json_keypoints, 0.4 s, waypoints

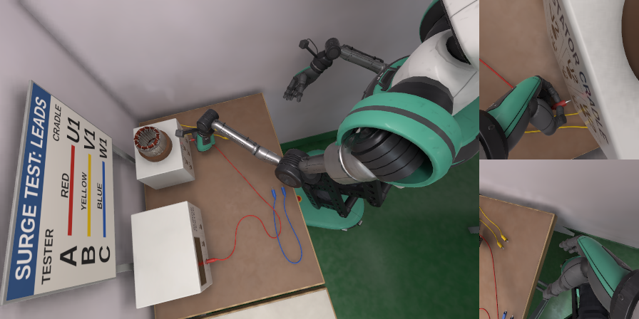R 340 -25 943, -15 85 -51, 64 -31 -71, 96, tips 15 -12 123, 21 106 124, 4 106 125, -13 107 122, -28 104 102. L 573 347 881, 76 -8 -65, 56 -44 71, 1, tips 18 -34 107, 19 -55 109, 7 -45 63, -11 -43 56, -22 -42 51. Base. Camera 97 510 1751, 28 -22 -93, -77 -63 -9
{"right": {"points": [358.4, -126.7, 1003.7, 303.1, -7.1, 983.8, 377.0, -42.8, 901.8], "thumb": [15.0, -12.0, 123.1], "index": [21.1, 105.7, 124.2], "middle": [4.0, 106.2, 125.3], "ring": [-12.5, 106.7, 121.6], "little": [-28.1, 104.4, 102.2]}, "left": {"points": [482.2, 357.2, 958.7, 578.9, 342.8, 888.4, 567.3, 352.0, 873.6], "thumb": [17.7, -34.0, 106.6], "index": [18.6, -54.9, 108.6], "middle": [6.7, -44.9, 62.8], "ring": [-10.5, -43.3, 55.6], "little": [-22.0, -42.0, 50.7]}, "base": [0.0, 0.0, 0.000]}

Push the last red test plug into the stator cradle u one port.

{"right": {"points": [358.8, -126.4, 1003.7, 303.5, -6.8, 983.8, 377.4, -42.5, 901.8]}, "left": {"points": [487.3, 363.8, 958.1, 584.6, 351.2, 888.3, 573.2, 360.2, 873.8], "thumb": [19.4, -48.2, 98.2], "index": [22.1, -39.4, 97.9], "ring": [-10.8, -43.6, 55.4], "little": [-21.5, -41.9, 50.6]}, "base": [0.2, -0.3, -0.001]}
